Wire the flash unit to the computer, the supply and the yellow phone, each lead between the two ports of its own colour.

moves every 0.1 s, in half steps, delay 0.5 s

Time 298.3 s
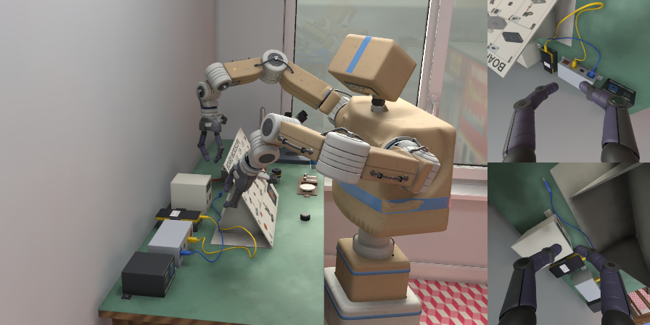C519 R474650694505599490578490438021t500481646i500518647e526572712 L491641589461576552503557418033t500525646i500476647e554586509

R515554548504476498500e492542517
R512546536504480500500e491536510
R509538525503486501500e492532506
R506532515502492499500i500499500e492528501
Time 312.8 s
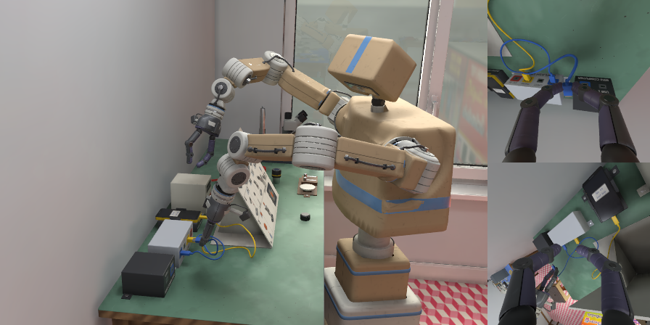C519 R464635641465586464564550558024t500479646i500520646e525572709 L476667574466592520487517402008t500511645i500486646e542587528

R510500552497564479500e504490465 L510528498
R512498552496566480500e505492472 L508518499
R514494551494566481500e503494477 L506510499t500468479i500549462
R515492550492566482500e498502486
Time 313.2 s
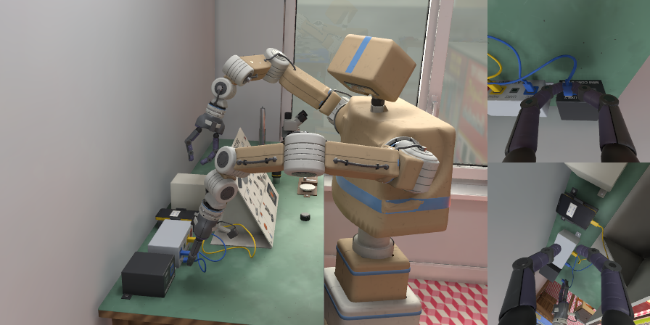C519 R466636654466593489592535518024t500479646i500520646e526569703 L468679567466594509487505401008t500511645i500486646e537593535

R516490547489564485500e498502495
R517490545487560486500e500500504 L503498501
R516488541488554488500e503496507
R514490533490546491500e500498509
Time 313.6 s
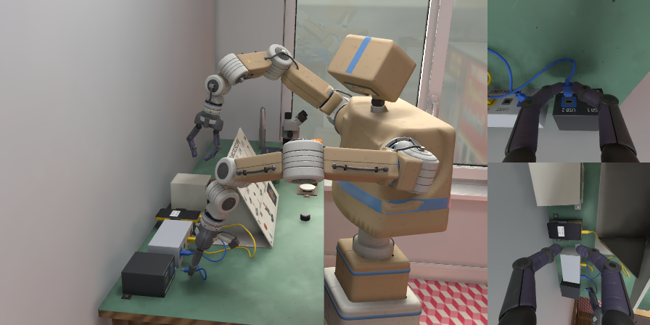C519 R467637664476597499595523478024t500479646i500520646e528566698 L469685567466594508487504401008t500511645i500486646e537597535

R513492525493536494500e500500511
R510496518494524496500e501500506
R507496512497514497500e501500502
R506498504497506499500
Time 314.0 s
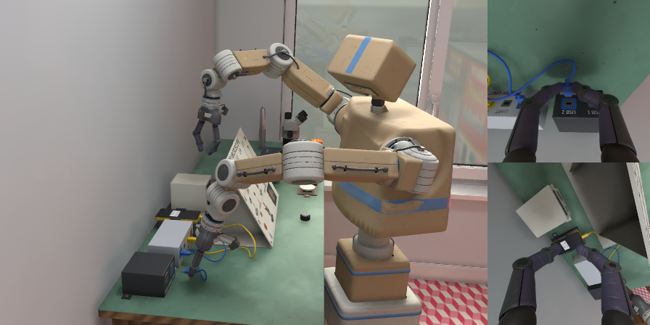C519 R470635675489599499573507432024t500479646i500520646e529565698 L469686567466594509487504401008t500511645i500486646e537598535

R504496500
R504498500
hold
hold
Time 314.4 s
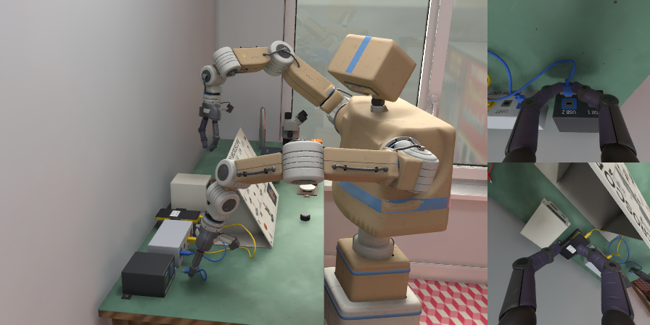C519 R472634680492600496556501417024t500479646i500520646e530563702 L469686567466594508487504401008t500511645i500486646e537598535

hold
hold
hold
hold
hold
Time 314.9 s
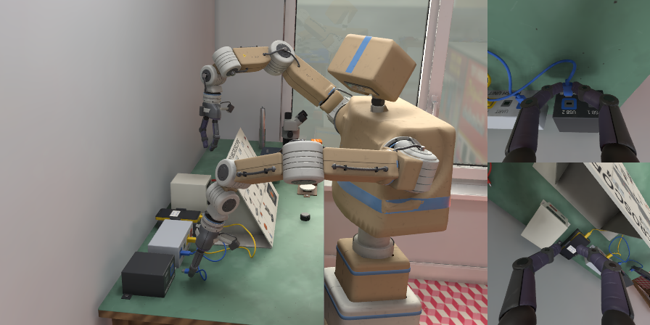C519 R472634680493600495554500416024t500479646i500520646e531563703 L469686567466594508487504401008t500511645i500486646e537597535

L502496499
L500496500
L496496502
L493498503
L492496501
L492496501
L491496500
L492498501
L492498501
L492496501498500501500
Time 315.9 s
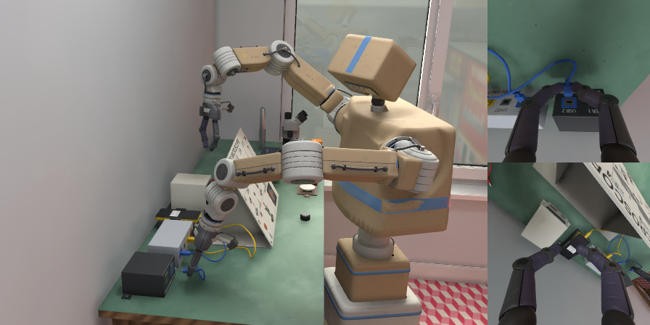C519 R472634680493600495554500416024t500479646i500520646e531563703 L467686567466594508487504401008t500511645i500486646e536598536

L494496501
L494498501
L493498499
L492498501
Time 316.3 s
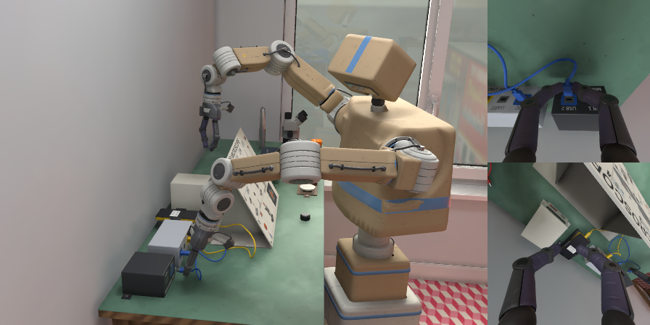C519 R472634680493600495554500416024t500479646i500520646e531563703 L465686567466594509487504401008t500511645i500486646e536599539

L493496503
L493496503
L492496501
L490496502
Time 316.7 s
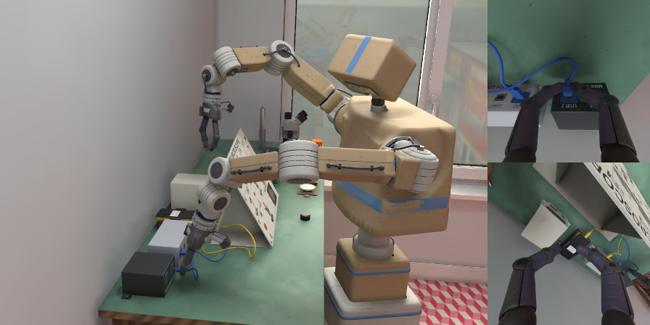C519 R472634680493600495554500416024t500479646i500520646e531563703 L463686568466594508487503401008t500511645i500486646e535600541

L487496501
L486496502
L486494502
L490496502
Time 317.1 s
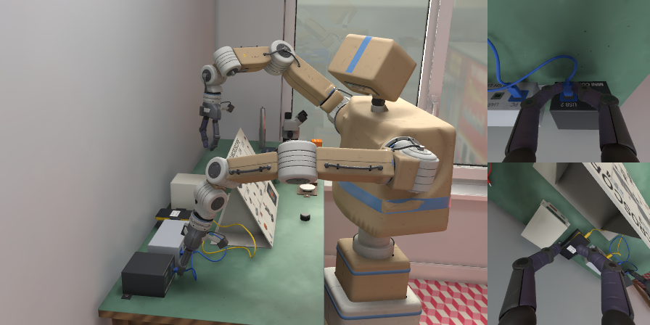C519 R472634680493600495554500416024t500479646i500520646e531563703 L461686568466594508487503401008t500511645i500486646e534601544

hold
hold
Lt500467478i500548463
hold
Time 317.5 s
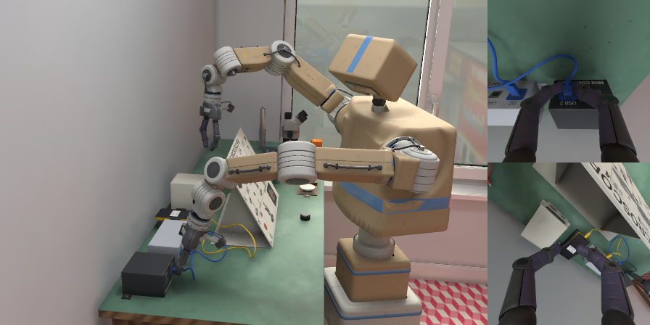C519 R473634680493600495554500416024t500479646i500520646e530563703 L460686568466594508487503401008t500511645i500486646e534602546

hold
L496494502501498502500
L501494502
L503494501
L504494500
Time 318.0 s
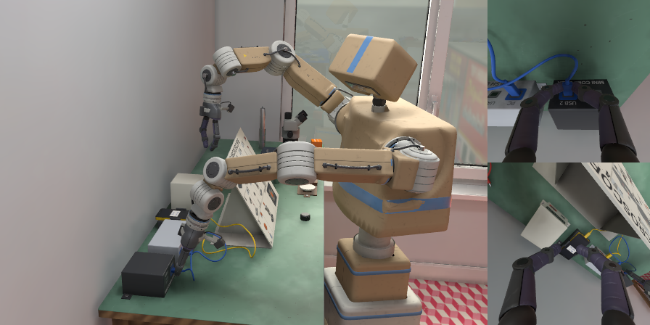C519 R473634680493600495554500416024t500479646i500520646e530563703 L459686568467594508486503401008t500511645i500486646e534602547

hold
L505494502
hold
L507494501
hold
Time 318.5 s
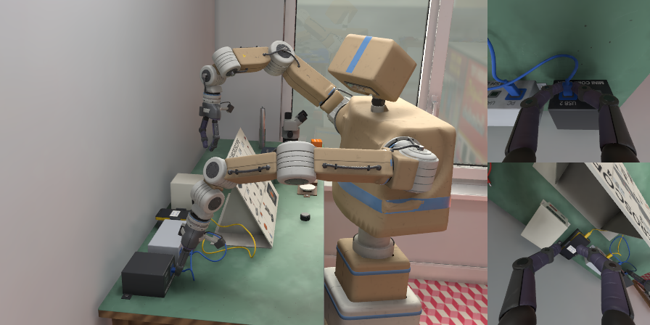C519 R472634680493600495554500416024t500479646i500520646e530563703 L460686568466594508487503401008t500511645i500486646e534602546

L504496500
hold
hold
hold
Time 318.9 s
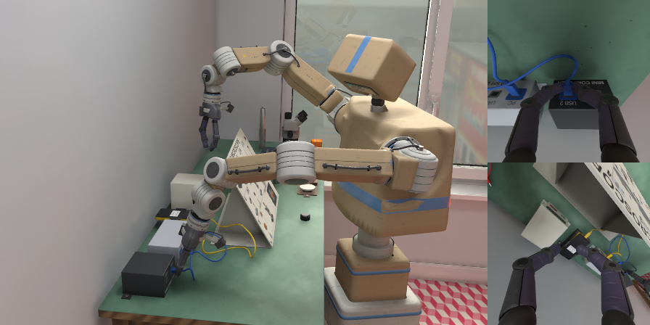C519 R472634680493600495554500416024t500479646i500520646e531563703 L460686568466594508487503401008t500511645i500486646e534601545

hold
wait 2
Rt500497501i500503501
Rt500483505i500517505
Rt500464504i500537504
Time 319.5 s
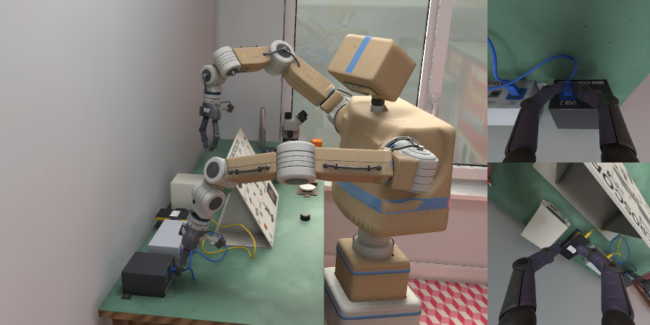C519 R472634680493600495554500416024t500479646i500520646e531563703 L460686568466594508487503401008t500511645i500486646e534601545

Rt500456500i500547500
Rt500462496i500540496
Rt500477495
Rt500489497
hold
Rt500499499 Lt500469480i500546466
Rt500501500 Lt500484492i500526488
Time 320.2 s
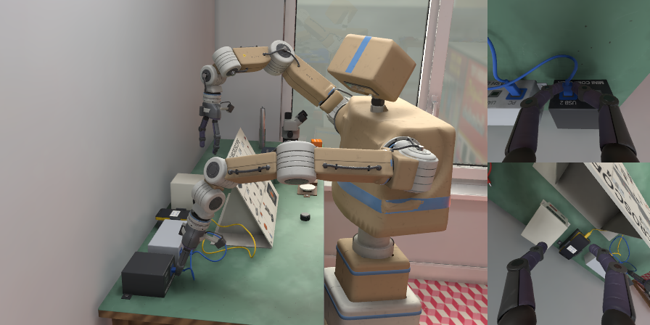C519 R472634680493600495554500416086t500448651i500550652e531563703 L460686568466594508487503401008t500511645i500486646e534601545

Lt500501500i500500501
Lt500502500i500498500
Lt500504500i500496500
Lt500506500i500495499
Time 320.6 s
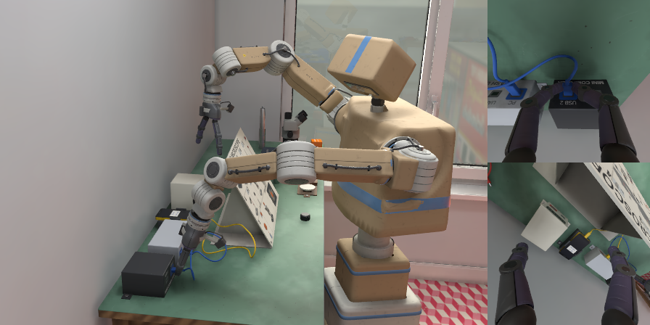C519 R472634680493600495554500416126t500425646i500573647e531563703 L460686568466594508487503401008t500511645i500486646e534601545

Lt500507500i500494499
Li500497500
Rt500501500i500499500
R504498505t500505500i500495500 L504492498
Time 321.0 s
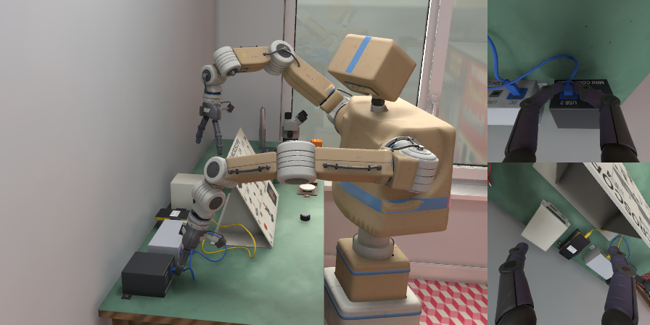C519 R472634680493600495554500416126t500425646i500574647e531563703 L460686568466594508487504401013t500514645i500484647e534601545

R503498512t500506500i500494500 L504486498
R501498522t500512500i500489500 L504474500
R499498533t500511500i500490500 L504460500t500500501
R498498540t500509500i500490500 L511444500
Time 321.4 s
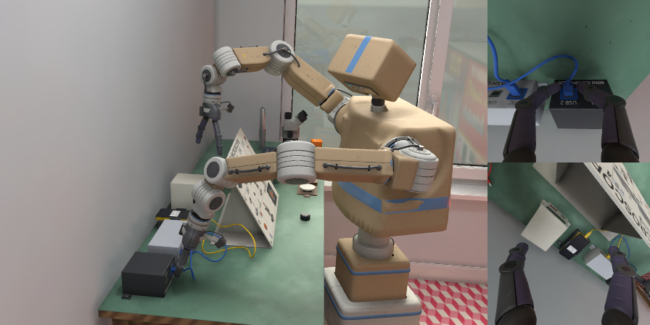C519 R472634680493600495554500416126t500425646i500574647e531563703 L460686568466594508487504401025t500521645i500479646e534601545

R498496545t500506499i500490499 L521430497498500496500t500502500i500498500
R499496542t500505499i500490499 L534420498498500495500t500502500
R499498542t500505500i500490500 L547410497499500492500t500501500i500499500
R500500535t500506500i500488497 L562404497497500488500t500503500i500497500
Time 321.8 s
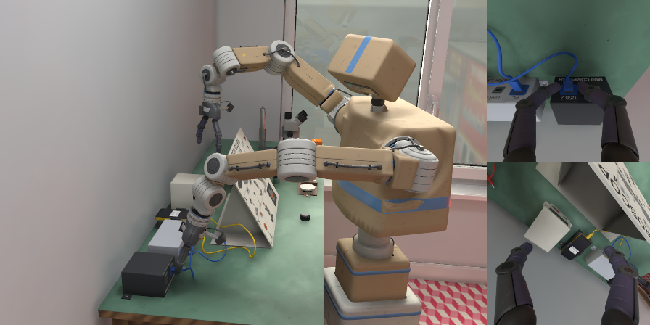C519 R472634684493600495554500416113t500435646i500565647e531563705 L460682568466594508487503401025t500521645i500479647e534600545

R500498526t500508500i500488493 L571404497495500485500t500501500i500499500
R502498514t500508500i500488489 L572414499495502485500t500504500i500496500
Rt500508498i500487486 L569422503495502485500t500501500i500499500e526444510
Rt500507495i500489490 L557436506496500486500t500504500i500496500e523450518
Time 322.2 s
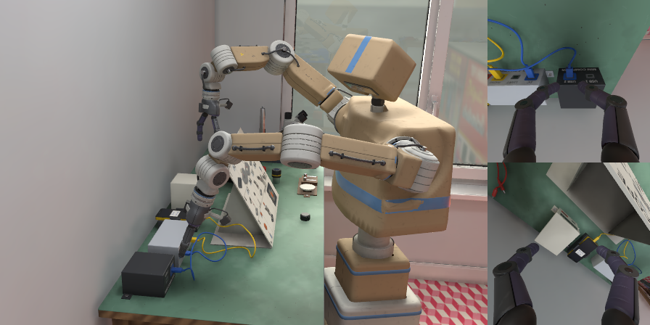C519 R471634692493600495554500416094t500443646i500554647e531564708 L463670568467594507487503401028t500523646i500478647e536590542

Rt500507492i500489494 L543450508498498490500e518460525
Rt500509490i500490498 L526464508499500494500t500502500e510474524
Rt500512489i500494500 L514478507498500496500
Rt500510492i500495500 L506488504
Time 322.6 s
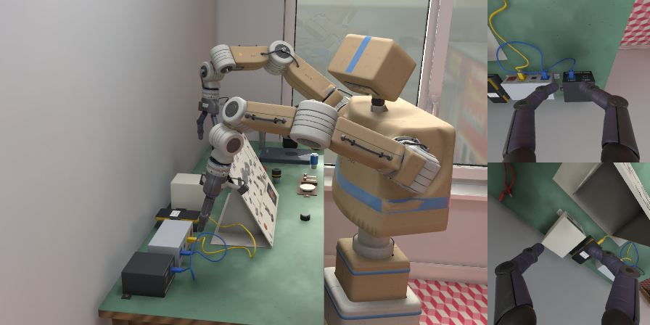C519 R470634698493600495554499416068t500453646i500537639e531564710 L478649568476597504487501401033t500526646i500475647e542577539

Rt500508495i500497500
Rt500505499
Rt500505500
Rt500506500
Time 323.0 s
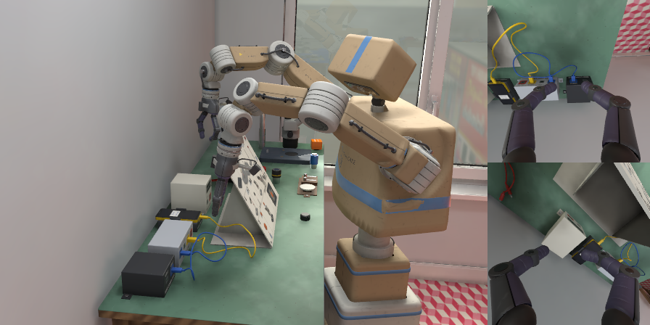C519 R470634698493600495554500416048t500461638i500526631e531564710 L485640569482598503487500401039t500528646i500473647e547567541

Rt500505499i500498499
R504496498t500507497i500492496
R505496496t500501499i500496499
Rt500503498i500492497
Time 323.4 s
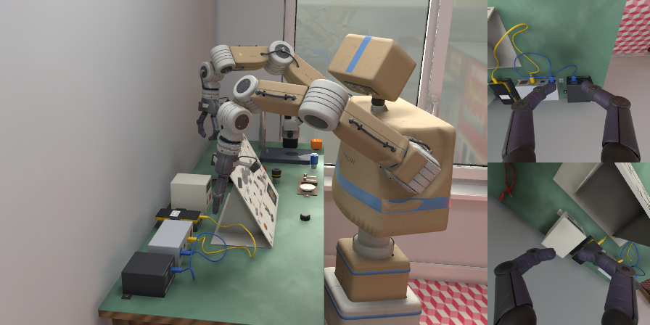C519 R470634698493600495554500416031t500473630i500521631e531564710 L486639570482598502487500401039t500528646i500472647e547566543

Rt500498501i500505502
Rt500499501
Rt500498502
B500499501
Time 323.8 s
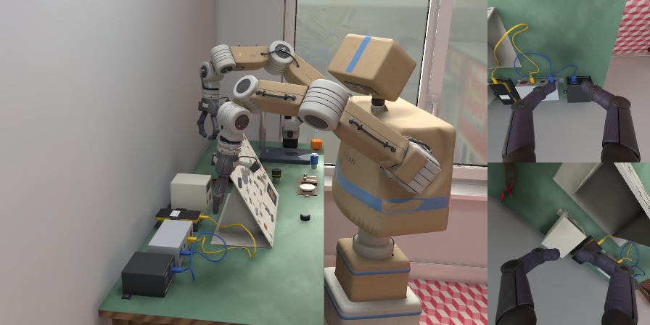C519 R470634698493600495554500416020t500480629i500517629e531564710 L486639570482598502487500401039t500528646i500472647e547566543

B497494504
B493485511
B488475519
B484466525
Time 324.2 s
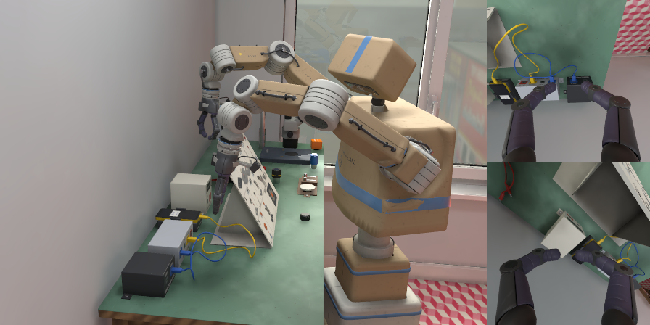C519 R470634698493600495554500416022t500480629i500519630e531564710 L486639570482598502487500401039t500528646i500472647e547566543

L504496505 B480458530
B477451535
R503500503 B475447538
B475446539
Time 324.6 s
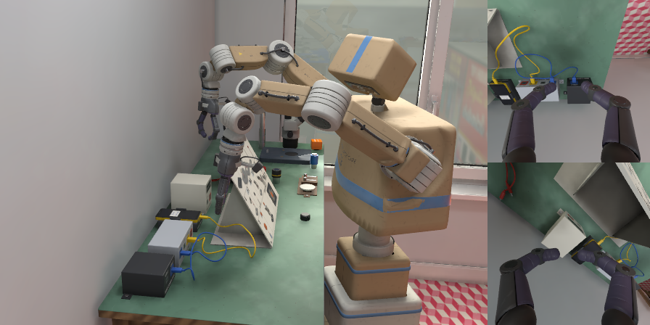C519 R470633698493600495556500417025t500479630i500520630e531564712 L488639571482598502489500401039t500528646i500472647e549566545

B475446539
B477450537
B479454533
B482461528
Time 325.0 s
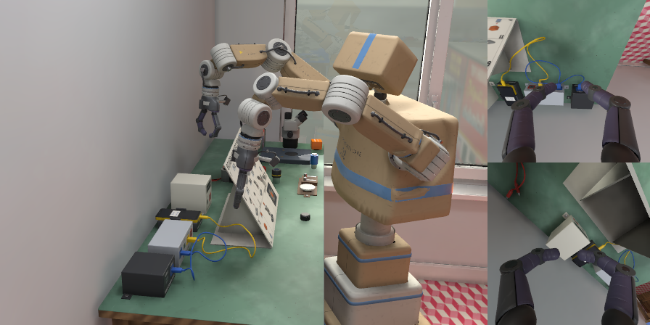C519 R470633706493600494563500423025t500479630i500520630e529564723 L500639581482598500499500400039t500528646i500472647e562566558

B485469523
B490480515
B495489507
hold
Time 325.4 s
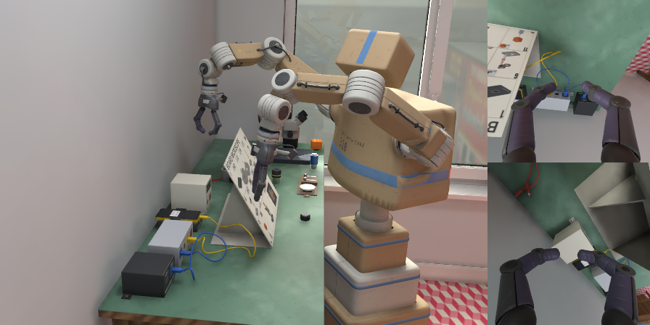C519 R468634714494600493571500430025t500479630i500520630e525564737 L512639593482598498510500400039t500528646i500472647e577566578

hold
hold
hold
hold
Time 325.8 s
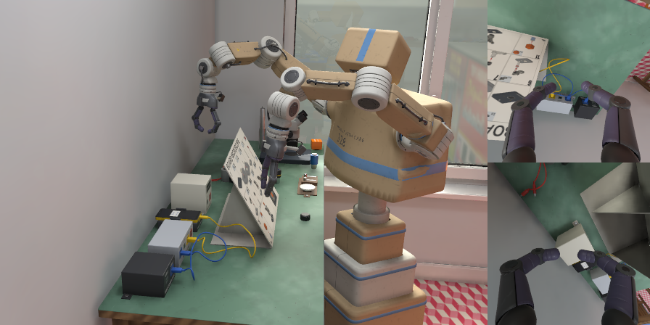C519 R467634718495600493575500434025t500479630i500520630e522564746 L518639600482598497516500401039t500528646i500472647e584566590

hold
hold
R502504505500504500500
R499510513500508500500
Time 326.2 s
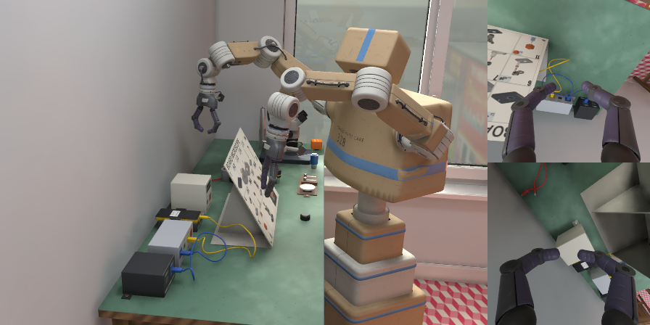C519 R467634718495600493575500434025t500479630i500520630e522564747 L518639599483598497516500401039t500528646i500472647e584566591

R495522524498516501500
R491534534499524503500
R486546548499532503500
R482558558499540503500
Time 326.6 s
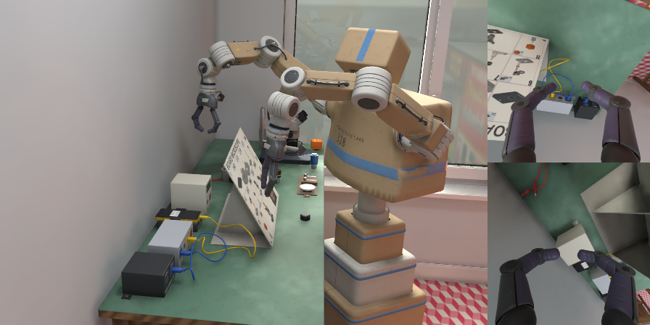C519 R467634718495600493575500434025t500479630i500520630e522564747 L518639600483598497516500401039t500528646i500472647e584566591

R480568568499546503500
R475578578499552503500
R474580579500554504500
R474582579500556504500
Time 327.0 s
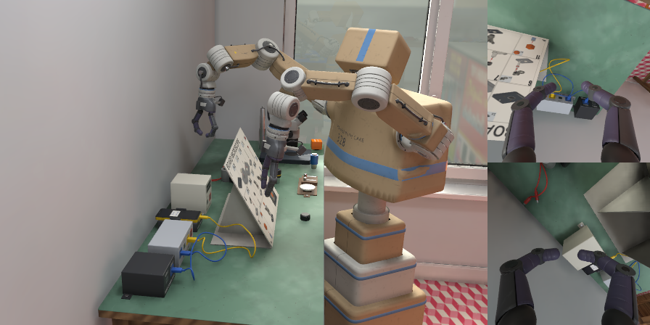C519 R465640724493600494565500424025t500479630i500521630e520567752 L518639600483598497516500401039t500528646i500472647e584566591

R477578571500550504500
R480578563502544504500e483568516
R484572553502538504500
R488564542501530502500
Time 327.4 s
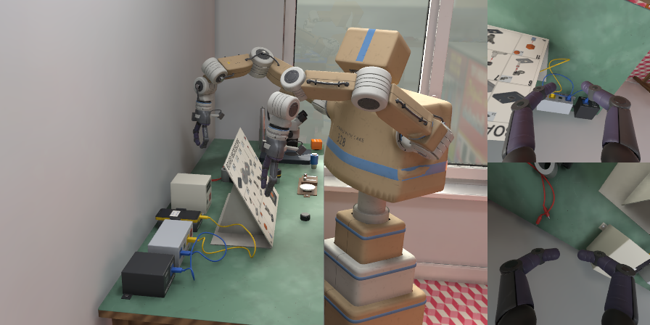C519 R460653737490599495541500409025t500479630i500521630e517576763 L518639600483598497516500401039t500528646i500472647e584566591

R492550527501520502500e489546494
R496538517501512502500
R501526508501506502500
R503514503
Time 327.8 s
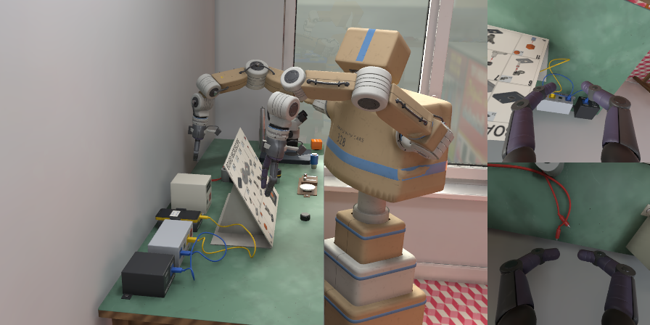C519 R453673754487599500501500400025t500479630i500521630e514588770 L518639600482598497516500401039t500528646i500472647e584566591

R504504500
R504500498
hold
hold
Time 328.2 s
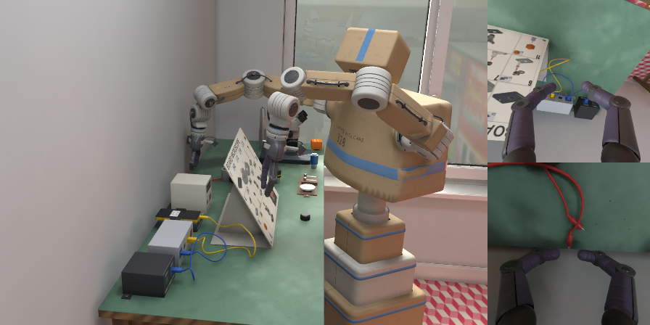C519 R451683759487599502488501401025t500479630i500521630e512598770 L518639600483598497516500401039t500528646i500472647e584566591

hold
hold
hold
R504494498
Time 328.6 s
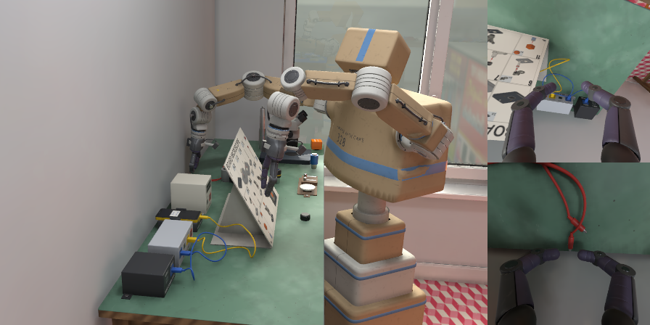C519 R451686760486599502487501401025t500479630i500521630e512599770 L518639600483598497516500401039t500528646i500472647e584566591

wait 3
R505502498500502500500
R505512496
R503524497498504501500
R503532497
R504534498499504503500
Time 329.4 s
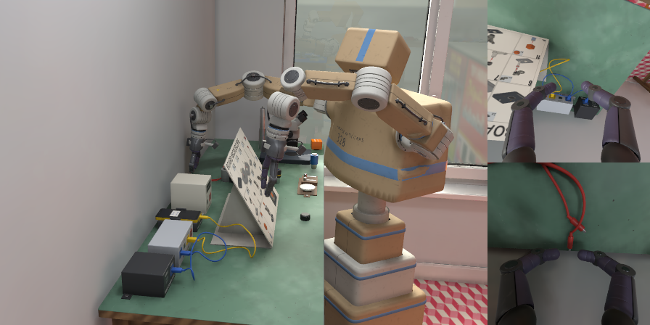C519 R451686760486599502487501401025t500479630i500521630e512599770 L518639600483598497516500401039t500528646i500472647e584566591

R503530497
R504522498500502500500
R504512498
hold
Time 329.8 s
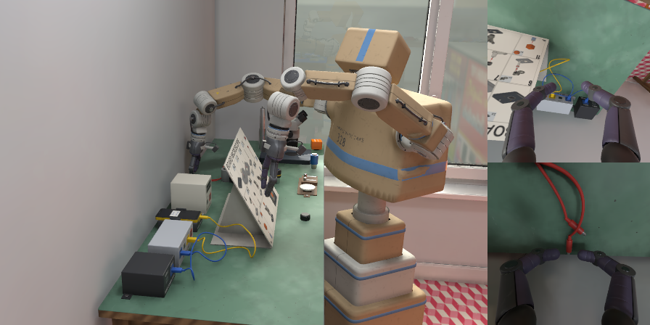C519 R451690759487599502485500401025t500479630i500521630e511601770 L518639600483598497516500401039t500528646i500472647e584566591

R504498500
hold
hold
hold
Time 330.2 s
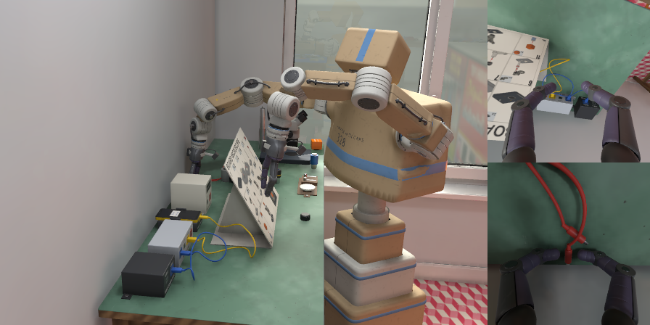C519 R451696759486599502484500401025t500479630i500521630e511606769 L518639600483598497516500401039t500528646i500472647e584566591

R504498498
R504500498
R504496498
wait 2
R504496500
hold
